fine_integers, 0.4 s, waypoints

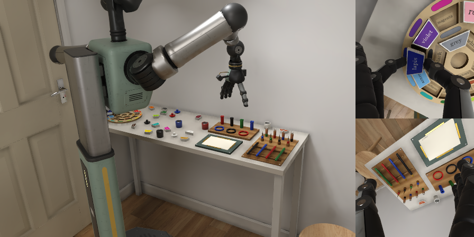R 522 -155 274, 0 0 -100, 0 100 0, 126, tips 0 -75 145, 23 74 147, 0 74 147, -23 74 147. L 161 678 46, 8 20 -98, 84 -54 -4, 25, tips 0 23 145, 23 -87 141, 0 -20 146, -23 -83 143. Base. Camera -399 -1347 797, 43 82 -38, 88 -48 -6
52250,-15529,27385,-11,31392,38,12610,0,-7531,14509,2303,7367,14672,0,7367,14672,-2303,7367,14672,16126,67832,4634,-26325,-14303,-2522,2453,0,2268,14455,2303,-8739,14104,0,-1955,14638,-2303,-8281,14271,0,0,0

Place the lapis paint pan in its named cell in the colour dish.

52213,-15524,27417,-9,31393,38,12610,0,-7528,14510,2303,7360,14675,0,7360,14675,-2303,7360,14675,16275,67708,4632,-26304,-14314,-2526,962,0,1695,14291,2303,-9197,13849,0,-1177,14412,-2303,-8246,14289,-3,-1,-3
